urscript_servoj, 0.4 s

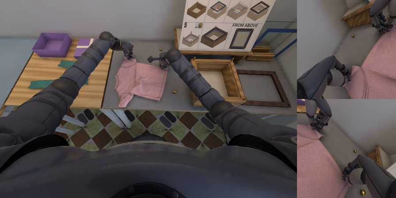R joints 32 15 -41 85 11 -70 34, 603 -86 804, 0 0 -100, 99 11 0, 0, tips 14 40 126, 21 53 126, 4 52 127, -12 47 121, -28 49 109. L joints 48 18 -45 58 52 -54 -17, 678 125 806, 0 0 -100, -79 61 0, 0, tips 15 -40 126, 22 -51 126, 5 -51 126, -13 -47 122, -28 -49 109. Torso joints 720. Base. Head 0 66. Camera 110 0 1408, 41 0 -91, 0 -100 0
servoj([0.5587, 0.2544, -0.7115, 1.4917, 0.1963, -1.2227, 0.5921]) # right
rq_move(255) # right
set_thumb([0.014, 0.040, 0.126]) # right
set_index([0.021, 0.053, 0.126]) # right
set_middle([0.004, 0.052, 0.127]) # right
set_ring([-0.012, 0.047, 0.121]) # right
set_little([-0.028, 0.049, 0.109]) # right
servoj([0.8388, 0.3149, -0.7800, 1.0165, 0.9120, -0.9385, -0.2956]) # left
rq_move(255) # left
set_thumb([0.015, -0.040, 0.126]) # left
set_index([0.022, -0.051, 0.126]) # left
set_middle([0.005, -0.051, 0.126]) # left
set_ring([-0.013, -0.047, 0.122]) # left
set_little([-0.028, -0.049, 0.109]) # left
set_torso([0.720])
set_base([0.000, 0.000, 0.0000])
set_head([-0.0012, 1.1510])

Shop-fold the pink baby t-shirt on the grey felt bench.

servoj([0.5633, 0.2522, -0.7104, 1.4788, 0.1981, -1.2153, 0.5884]) # right
rq_move(254) # right
set_thumb([0.016, 0.060, 0.119]) # right
set_index([0.020, 0.043, 0.122]) # right
set_middle([0.005, 0.045, 0.124]) # right
set_little([-0.028, 0.050, 0.109]) # right
servoj([0.8429, 0.3084, -0.7793, 1.0000, 0.9141, -0.9316, -0.3049]) # left
set_thumb([0.016, -0.059, 0.119]) # left
set_index([0.020, -0.040, 0.122]) # left
set_middle([0.004, -0.047, 0.123]) # left
set_base([0.000, 0.000, 0.0002])
set_head([0.0007, 1.1504])
